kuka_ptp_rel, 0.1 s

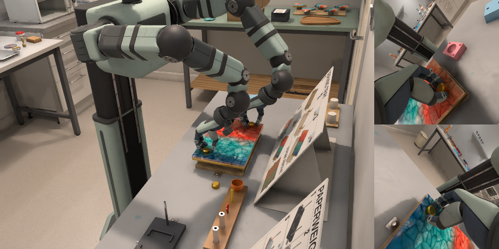R joints 99 2 48 80 69 -50 150, 382 -98 67, -1 0 -100, -99 -17 1, 20, tips 13 23 104, 18 58 106, 4 53 105, -10 51 102. L joints 106 -9 -2 73 -37 -66 -135, 435 115 68, -2 -1 -100, 99 15 -2, 20, tips 12 -21 104, 19 -54 105, 3 -54 105, -10 -47 102. Torso joints 777. Base. Camera 903 -893 700, -52 70 -49, 82 56 -7

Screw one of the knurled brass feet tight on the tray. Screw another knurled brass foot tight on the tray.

R: PTP_REL {A1 1.86, A2 -4.13, A3 -2.85, A4 1.57, A5 -0.71, A6 1.17, A7 -7.19}
R: GRIP(33.1)
R: SET_thumb({thumb_x 0.0, thumb_y -6.1, thumb_z -0.3})
R: SET_index({index_x 0.0, index_y 4.4, index_z 0.1})
R: SET_middle({middle_x 0.0, middle_y 6.9, middle_z 0.1})
R: SET_ring({ring_x 0.0, ring_y 4.9, ring_z 0.0})
L: PTP_REL {A1 0.90, A2 3.87, A3 2.18, A4 3.05, A5 1.66, A6 4.53, A7 5.74}
L: GRIP(32.0)
L: SET_thumb({thumb_x 0.0, thumb_y 4.2, thumb_z -0.3})
L: SET_index({index_x 0.0, index_y -5.5, index_z -0.3})
L: SET_middle({middle_x 0.0, middle_y -4.3, middle_z -0.2})
L: SET_ring({ring_x 0.0, ring_y -3.7, ring_z 0.0})
